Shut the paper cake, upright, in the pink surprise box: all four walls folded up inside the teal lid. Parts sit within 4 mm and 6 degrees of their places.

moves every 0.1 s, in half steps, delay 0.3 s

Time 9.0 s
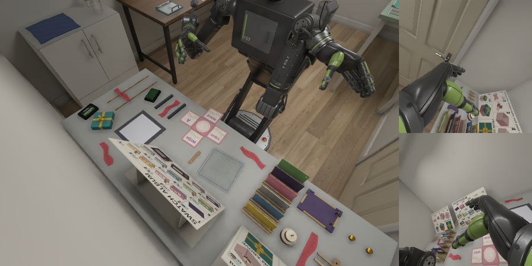C557 R494623428556521420421483440096t515488623i521606624m504606625r487607622l472604602e487683522 L598598352486537408401501516096t515512623i521394624m504394625r487393622l472396602e567653385

Ri498500500m500487500r500495501
Ri496500500m500461491r500472499l501485506
Ri495500500m501444468r501440477l505454502
Rm502455454r502442452l507437477
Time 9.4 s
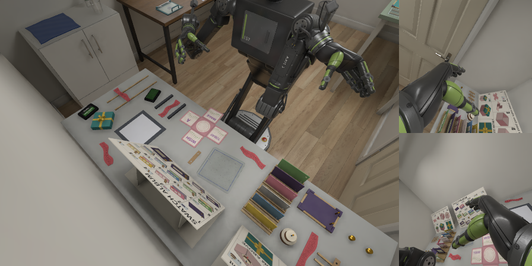C557 R493624428556521420421483440096t515488623i521606624m504606625r487607622l472604602e487683522 L597598352486537408401501516096t515512623i521394624m504394625r487393622l472396602e568653385

Ri498500500m502478461r505468448l506454454
Rm501495480r502494469l504483458
Rr500500490l501500481
Rr500500498l500502495
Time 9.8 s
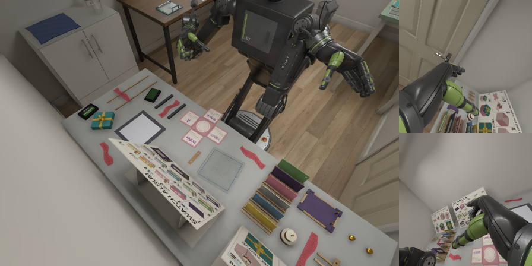C557 R493623428556521420421483440072t515488623i516604624m505546586r490541586l477545593e487683522 L597598352486537408401501516096t515512623i521394624m504394625r487393622l472396602e567653385

Rr500500498l501500498 Lt502499500i500499499
Lt527482502i501494497m500494499r500498500
Rr500500499l500500498 Lt554452492i503477488m500480496r499489496l498497498
Lt556425473i504470481m500466488r497476488l495493495
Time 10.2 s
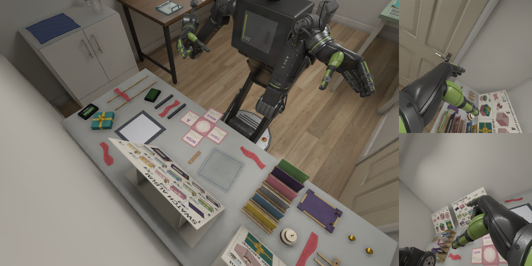C557 R493623428556521420421483440072t515488623i515606624m506544575r490540567l478539562e487683522 L597598352486537408401501516096t515512623i521394624m504394625r487393622l472396602e567653385

Lt524413456i504474480m500467484r496472483l491486489
Lt488429459m501480486l490484486
Lm501490491r498490492l493489489
Lt489487492i501499499m500494494r499495495l497496495
